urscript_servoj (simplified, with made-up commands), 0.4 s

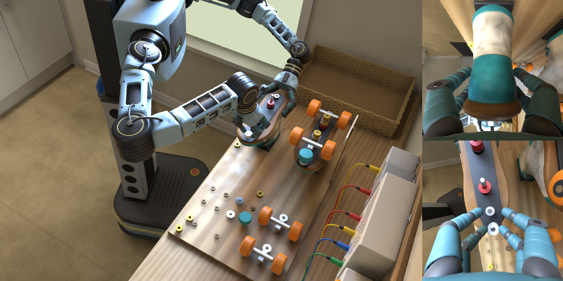R joints 72 82 -69 130 -85 74 -104, 402 -235 234, 17 30 -94, 87 -50 0, 30, tips 19 -23 131, 19 23 131, -19 19 133, -19 -17 133. L joints 67 26 -82 76 -55 61 12, 466 -52 155, -28 -77 -57, 94 -34 0, 66, tips 19 41 131, 19 -41 131, -19 -42 131, -19 42 131. Torso joints 720. Base. Camera 418 -1084 1118, -11 65 -75, 98 19 2
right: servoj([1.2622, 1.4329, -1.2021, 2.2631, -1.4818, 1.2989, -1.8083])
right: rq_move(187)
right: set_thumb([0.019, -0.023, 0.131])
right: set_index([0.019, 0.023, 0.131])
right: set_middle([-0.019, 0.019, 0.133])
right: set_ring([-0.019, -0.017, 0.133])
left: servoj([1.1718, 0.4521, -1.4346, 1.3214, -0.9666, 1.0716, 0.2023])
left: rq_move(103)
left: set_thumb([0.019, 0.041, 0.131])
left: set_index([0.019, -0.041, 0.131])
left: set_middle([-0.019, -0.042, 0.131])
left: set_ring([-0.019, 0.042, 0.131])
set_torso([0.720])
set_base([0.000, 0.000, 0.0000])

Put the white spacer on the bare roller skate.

right: servoj([1.2419, 1.4352, -1.2159, 2.2646, -1.5035, 1.2738, -1.8122])
right: set_index([0.019, 0.022, 0.131])
right: set_middle([-0.019, 0.013, 0.132])
right: set_ring([-0.019, -0.012, 0.132])
left: rq_move(137)
left: set_thumb([0.019, 0.013, 0.125])
left: set_index([0.019, 0.002, 0.119])
left: set_middle([-0.019, 0.001, 0.119])
left: set_ring([-0.019, -0.002, 0.119])
set_base([0.000, 0.000, 0.0004])
